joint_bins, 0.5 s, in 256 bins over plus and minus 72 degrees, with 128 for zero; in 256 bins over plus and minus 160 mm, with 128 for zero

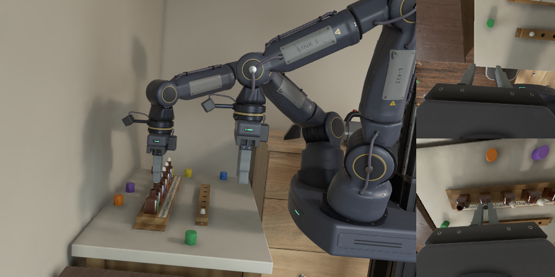R joints -33 69 -5 47 -13 75 35, 570 94 97, 0 0 -100, 0 -100 0, 11. L joints -21 5 -25 114 -20 61 5, 361 279 173, 0 0 -100, -1 -100 0, 46. Torso joints 495. Base. Camera 434 1077 383, 1 -99 -17, -100 -2 8

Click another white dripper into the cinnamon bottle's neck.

128 127 128 128 128 128 128 60 128 128 128 128 128 128 128 107 128 128 128 128
